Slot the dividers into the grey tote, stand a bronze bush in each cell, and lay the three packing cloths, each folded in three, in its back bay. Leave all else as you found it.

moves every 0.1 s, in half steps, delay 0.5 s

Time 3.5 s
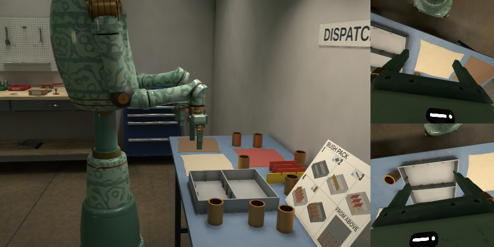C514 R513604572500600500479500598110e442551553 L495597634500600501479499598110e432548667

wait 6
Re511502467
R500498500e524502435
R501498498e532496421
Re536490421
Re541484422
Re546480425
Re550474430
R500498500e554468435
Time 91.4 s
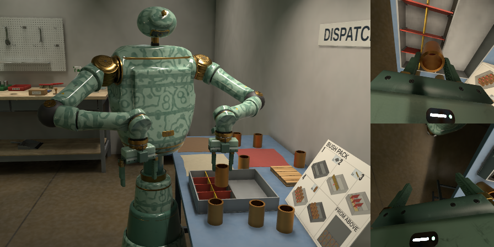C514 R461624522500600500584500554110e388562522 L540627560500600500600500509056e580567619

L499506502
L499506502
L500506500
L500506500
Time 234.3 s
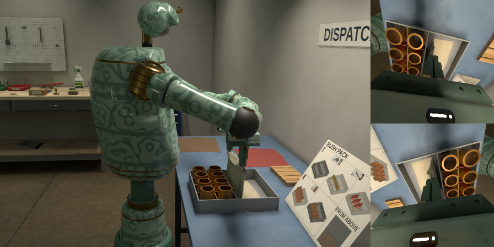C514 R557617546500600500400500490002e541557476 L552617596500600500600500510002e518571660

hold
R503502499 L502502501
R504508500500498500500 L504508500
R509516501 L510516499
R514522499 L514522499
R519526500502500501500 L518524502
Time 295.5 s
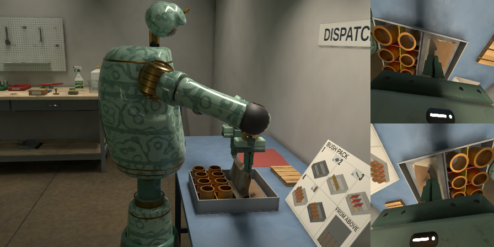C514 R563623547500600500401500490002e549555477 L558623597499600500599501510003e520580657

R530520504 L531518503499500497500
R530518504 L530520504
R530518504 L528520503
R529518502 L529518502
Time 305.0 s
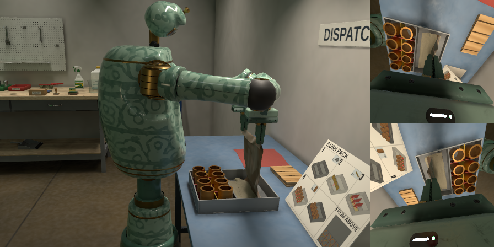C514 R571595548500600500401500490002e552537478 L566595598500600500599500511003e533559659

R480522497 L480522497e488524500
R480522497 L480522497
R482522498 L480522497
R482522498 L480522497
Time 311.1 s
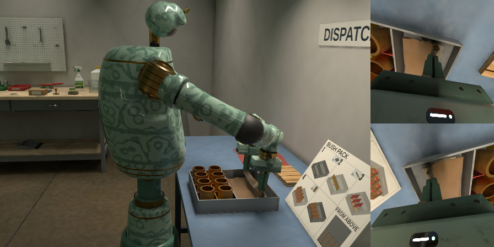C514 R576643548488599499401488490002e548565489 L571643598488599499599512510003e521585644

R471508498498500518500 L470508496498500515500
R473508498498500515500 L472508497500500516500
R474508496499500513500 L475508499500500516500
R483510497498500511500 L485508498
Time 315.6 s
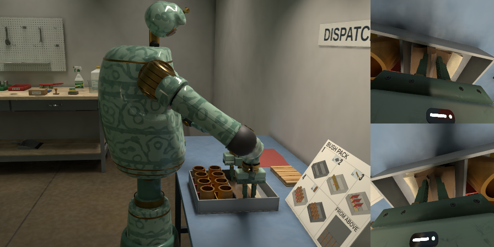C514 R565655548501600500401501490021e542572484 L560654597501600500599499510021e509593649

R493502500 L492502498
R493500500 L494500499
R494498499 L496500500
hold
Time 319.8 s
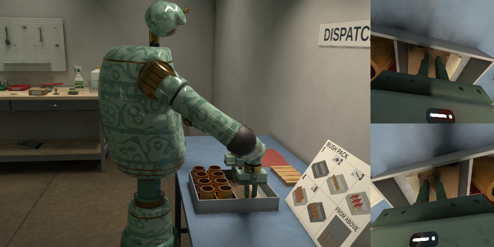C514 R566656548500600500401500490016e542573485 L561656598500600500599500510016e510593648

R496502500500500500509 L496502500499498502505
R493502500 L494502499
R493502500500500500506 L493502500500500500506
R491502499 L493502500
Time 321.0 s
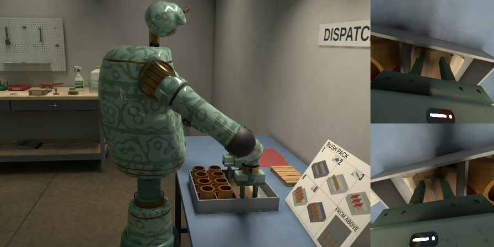C514 R564656547500600500401500490042e542574485 L559656597500600500599500510042e509594649

R496502500
hold
hold
hold
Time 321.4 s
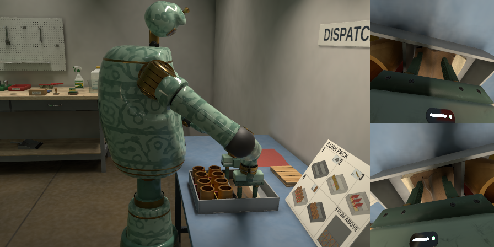C514 R563657547501600500401501490047e542574484 L558656597500600500599500510047e508594649

hold
R498496499500500500503
R498490499
R498482499
R499476502499500502494
R502476501499500502495
R505480503500500500490
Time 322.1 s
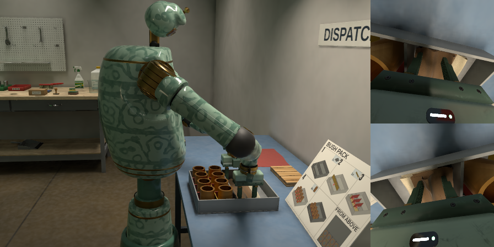C514 R563656547500600500401500489045e541574484 L558656597501600500599500510047e508594649

R511488505
R513494506500500500493
R513500506
R511504505
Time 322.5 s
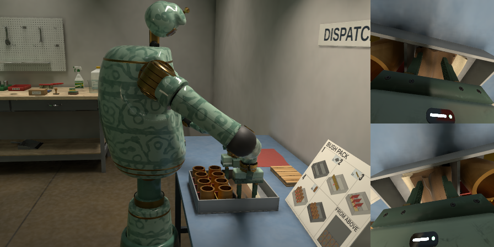C514 R563653547500600500401500489042e542572483 L558656597501600500599500510047e508594649

R507510504
R502514501
R500516500
R498516499
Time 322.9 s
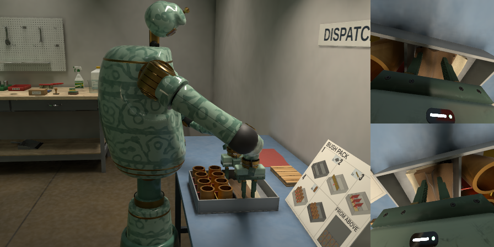C514 R565651548500600500401500489025e543571483 L558656597500600500599500510047e508594649

R498514499
R500510500
hold
hold
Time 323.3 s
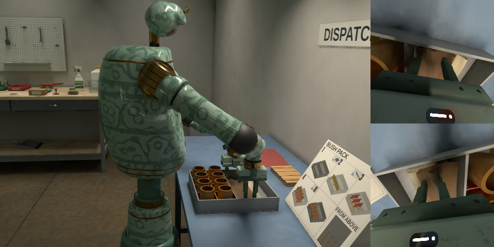C514 R566653549500600500401500489025e543572485 L558656597500600500599500510047e508594649

hold
R498500499
R498502499
hold
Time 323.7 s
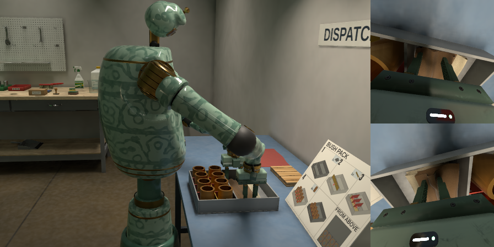C514 R566656549500600500401500489025e542573486 L558656597500600500599500510047e508594649

R499504502
hold
R500504500
R500502500
hold
R497502501500500500504
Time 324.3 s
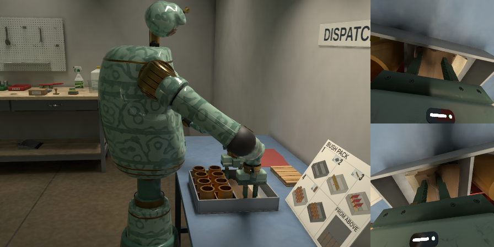C514 R566656548500600500401500489025e542573486 L558656597500600500599500510047e508594649

R496502500
R493502500500500500505
R493502500
R492502498500500500505
R491502499
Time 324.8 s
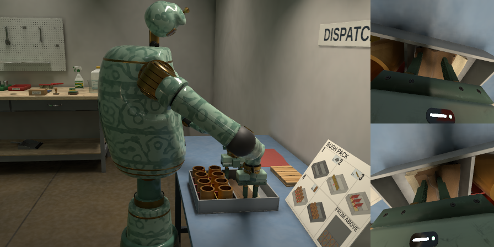C514 R566656549500600500401500489025e542574486 L558656597500600500599500510047e508594649

R491502499502500501505
R491502499
R494502499500500500505
R492504498
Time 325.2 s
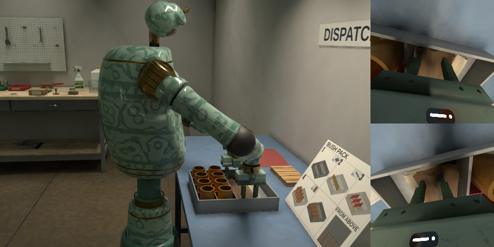C514 R565656549500600500401500490039e542574486 L558656597500600500599500510047e508594649

hold
hold
R496502500
hold
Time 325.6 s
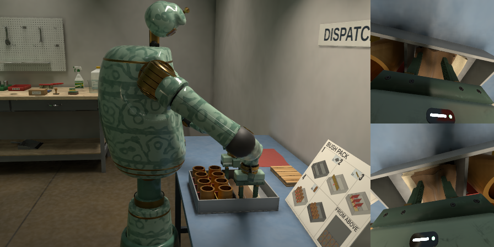C514 R564657549500600500401500490049e542574485 L558656597500600500599500510047e508594649

hold
R497496498 L497496501
R497488498 L497488501
R498476499 L500476500
R502464501499500502505 L503464499499500502507
R505452503 L506452501
R509444501500500500508 L508444502500500500507
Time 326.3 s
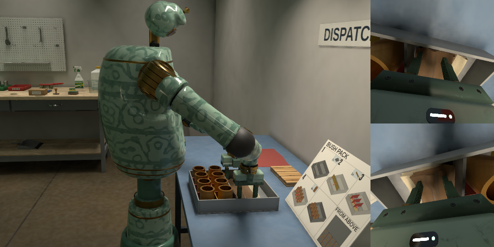C514 R564657548501600500401501490049e542574485 L558656597500600500599500510047e508594649

R513440498 L512440503
R518440497500500500509 L516442505502500501509
R527446493 L527448514
R538456488499500502505 L534456521500500500505
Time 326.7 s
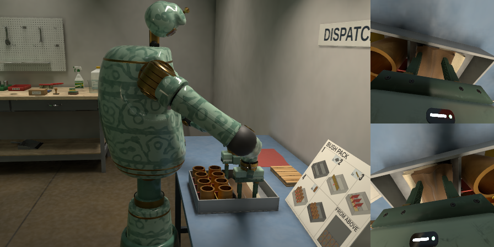C514 R563652548500600500401500490053e543572484 L558652597500600500599500510054e509593651

R536468487 L532466520
R525478490 L524478515
R512488496 L512488507
hold
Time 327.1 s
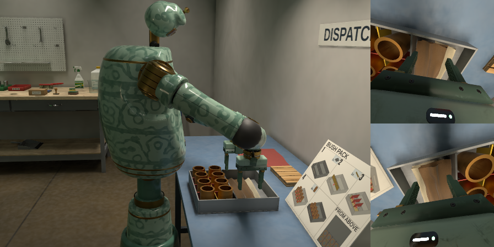C514 R566640548500600500401500489070e546565481 L560639598500600500599500510070e513589653

hold
hold
B500502500
B500506500
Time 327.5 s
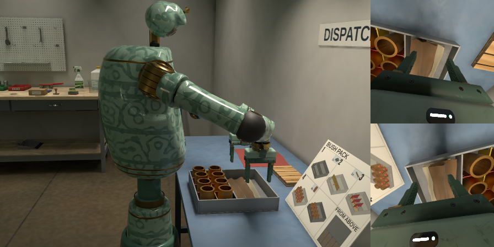C514 R573632546499600500401499489075e547560480 L567632602500600500599500510075e517584654

L499500502 B500513500
R499498502 B500520500
B500527500
B500533500
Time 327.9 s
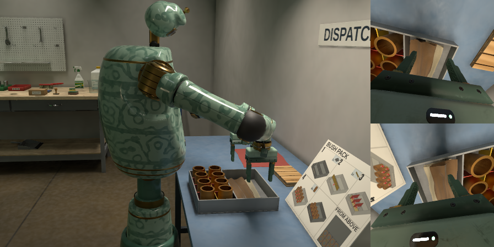C514 R574632546500600499401500490075e548560480 L567631602500600500599500510075e518584654

B500539500
B500544500
B500549501
B500553501
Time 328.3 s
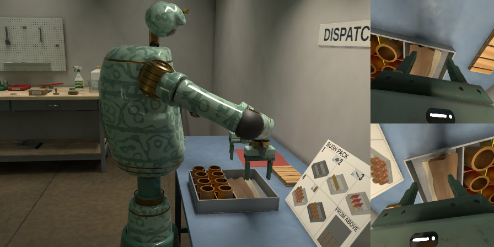C514 R573632552500600500401500490075e547560485 L566632608500600500599500510075e517584659

B500556500
B501558500
B501560500
B500560500
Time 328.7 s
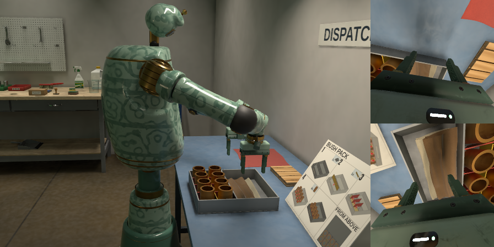C514 R571632569500600500401500489075e546560501 L565632625500600500599500510075e516584675

B500560500
B500559501
B500557501
B500554500
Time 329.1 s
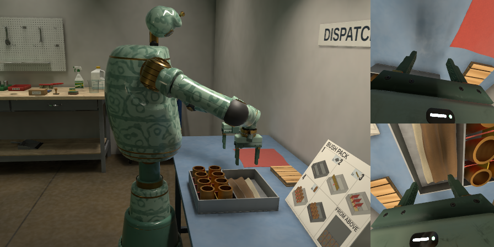C514 R569632593500600500401500489075e544560525 L563631649500600500599500511075e514584699

B500550500
B500546500
B500541500
B500535500
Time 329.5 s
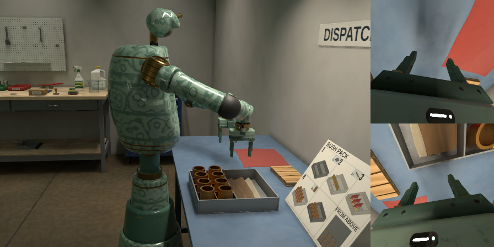C514 R567632618500600499401500489075e541560550 L560632675500600500599500511075e511584724

B500529500
B500523500
B500516500
B500508501
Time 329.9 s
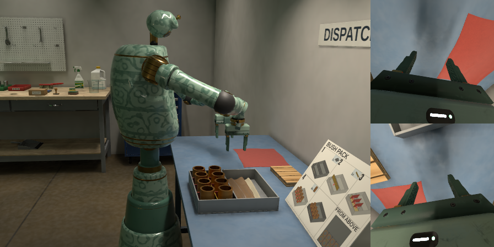C514 R565632641500600499401500489075e539560576 L558632697500600500599500511075e509584750

hold
hold
hold
hold
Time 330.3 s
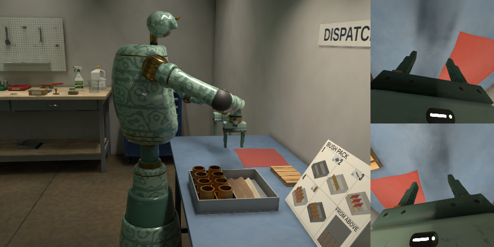C514 R564632651500600499401500489075e538560584 L557632707500600500599500511075e508584758

hold
R503502502500496500497 L504502500500496500497
R509504501500490500490 L511504502500490500490
R516508505500482500500 L520508505500482500500
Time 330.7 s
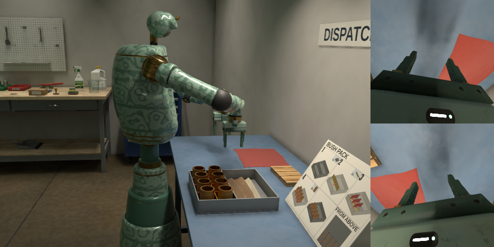C514 R564632651500600500401500489075e538560586 L557632708500600500599500511075e507584760

R522512506500476500491 L527512509500476500491
R527514509500470500500 L533514511500470500500
R530514509501468498492 L538516511500468500491
R530514509501468498500 L538516511501468498500
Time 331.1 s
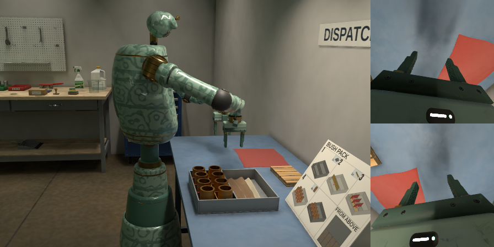C514 R564632652500600499401499487065e538560587 L557632708500600500599500513065e507584760

R530516509501468498491 L536516510501468498492
R530516509500468500500 L537516513501468498500
R529516511500468500491 L538516511500468500491
R530514512501468498500 L538516511500468500500
